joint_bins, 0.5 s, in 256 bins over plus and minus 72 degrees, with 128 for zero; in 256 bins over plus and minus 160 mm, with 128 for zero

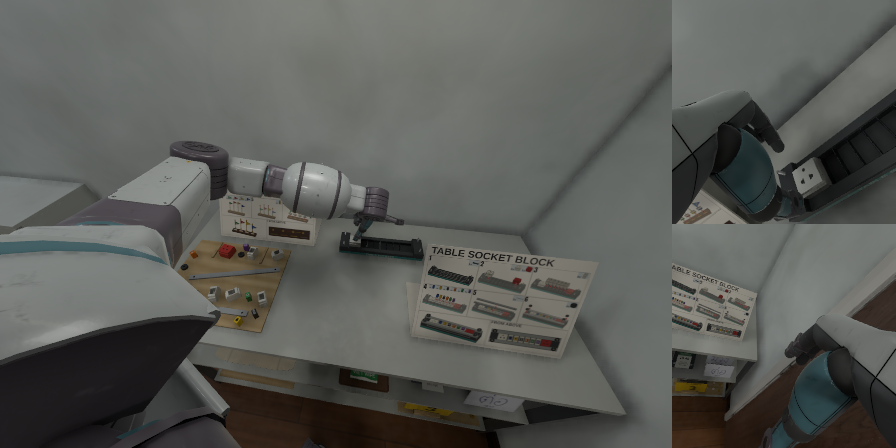R joints -56 51 129 138 117 -101 15, 151 -498 589, 0 0 -100, 100 0 0, 119, tips 21 -14 152, 30 130 154, 6 130 154. L joints 83 52 -95 105 36 -86 86, 676 323 105, -13 22 -97, -88 -47 1, 37, tips 21 -18 153, 21 -98 155, 8 -54 93. Torso joints 548. Base. Head 34 44. Camera 123 46 731, 59 40 -70, 56 -83 0

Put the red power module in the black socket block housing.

128 128 128 128 128 128 128 255 128 128 128 128 128 128 128 128 128 106 127 157 128 118 120 116 80 128 128 128 128 128 128 128 128 128 127 128 128 128 128 128
